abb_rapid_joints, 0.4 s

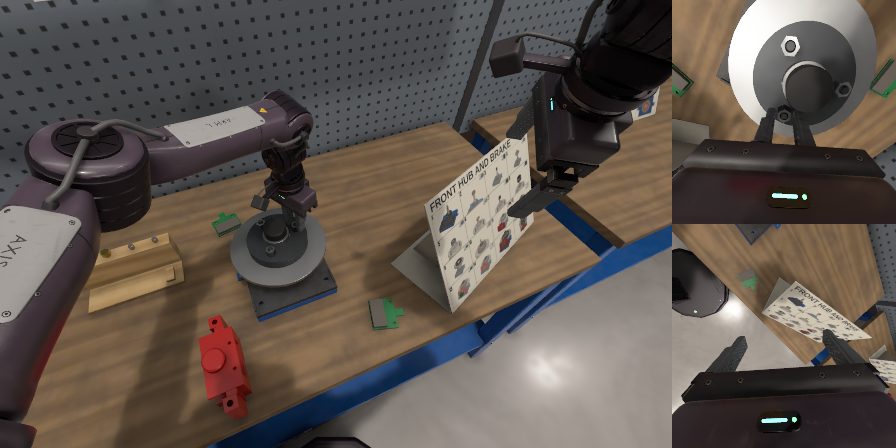R joints 154 52 -122 121 -82 27 -107, 444 -236 453, 29 0 -96, 94 -19 28, 110. L joints 89 7 -111 49 -73 13 96, 611 96 144, 0 0 -100, 61 80 0, 25. Torso joints 863. Base. Head 0 50. Camera 134 -2 719, 63 0 -77, 0 -100 0
T_ROB_R: MoveAbsJ [154.2,52.2,-122.4,120.6,-82.3,26.7,-106.8], vmax, fine, tool0;
T_ROB_R: g_MoveTo 110.0;
T_ROB_L: MoveAbsJ [89.3,7.3,-111.1,48.7,-73.2,13.2,96.2], vmax, fine, tool0;
T_ROB_L: g_MoveTo 24.8;
Set_torso [863.5];
Set_base [0.0,0.0,0.0];
Set_head [0.0,50.4];

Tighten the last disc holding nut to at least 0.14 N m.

T_ROB_L: g_MoveTo 0.8;
Set_base [0.0,0.1,0.0];
